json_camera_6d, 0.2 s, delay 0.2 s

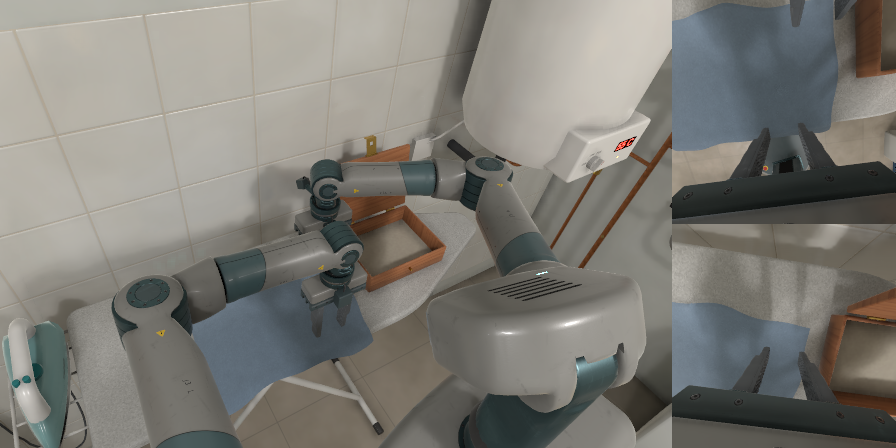R -40 92 1160, -8 72 69, 86 -30 42, 52. L -16 225 1026, -9 72 69, 86 -29 42, 52. Base. Camera 1827, 8 -71 -70
{"right": {"position": [-0.040, 0.092, 1.160], "rotation": [-0.507, -0.626, 0.593, 0.858, -0.301, 0.416], "gripper": 0.052}, "left": {"position": [-0.016, 0.225, 1.026], "rotation": [-0.504, -0.626, 0.594, 0.859, -0.294, 0.419], "gripper": 0.052}, "base": [0.000, 0.000, 0.000]}

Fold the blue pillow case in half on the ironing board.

{"right": {"position": [-0.024, 0.084, 1.184], "rotation": [-0.512, -0.628, 0.586, 0.855, -0.305, 0.420], "gripper": 0.052}, "left": {"position": [0.060, 0.204, 1.068], "rotation": [-0.509, -0.630, 0.587, 0.857, -0.303, 0.418], "gripper": 0.052}, "base": [0.000, 0.000, 0.000]}
